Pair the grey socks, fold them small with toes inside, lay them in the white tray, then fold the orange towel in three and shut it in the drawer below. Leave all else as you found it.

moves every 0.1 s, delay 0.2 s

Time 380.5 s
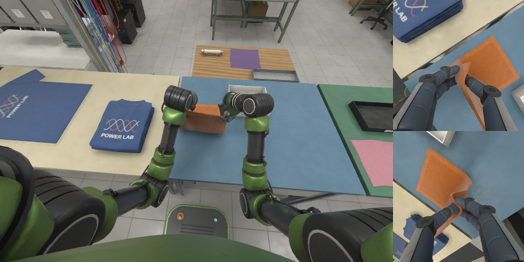C559 R532645354487597521555525420000t500492645i512502646m488503646e554651259 L483648361476594522569501572000t500507645i512494647m488495647e456650272

R495530444495500499500 L495530445494501499500
R495522440495500499500 L494521441494501498500
R495515439495500499500 L494514440495500498500
R494510441495500499500 L494510442495500498500
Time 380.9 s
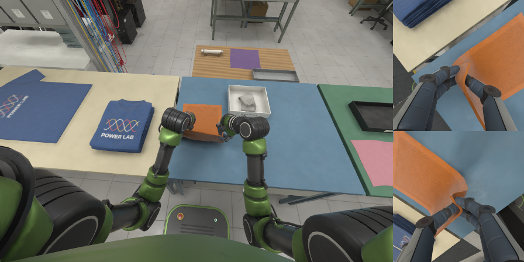C559 R530658336487598515555519419000t500492645i512502646m488503646e556653238 L482661343477596516570505571000t500507645i512494647m488495647e448653254

R496507453496500499500 L495507453496500498500
R497504466497500500500 L496504466
R498502482 L498502481498500499500
R499501492498500500500
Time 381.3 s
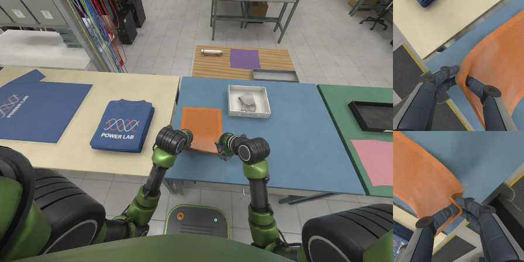C559 R528662317488599510556515418000t500492645i512502646m488503646e559652223 L480664325480597511571507570000t500507645i512494647m488495647e441653241

hold
hold
hold
hold
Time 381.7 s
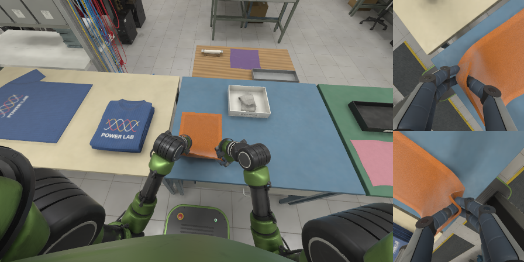C559 R528662314488599508556513418000t500492645i512502646m488503646e559651221 L479665321480598510571507570000t500507645i512494647m488495647e440652239

hold
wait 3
R501499504499500499500 L500499503498500499500
R501498509496500498500 L500498507495500497500
R501497518492499497500 L501496515491499495500
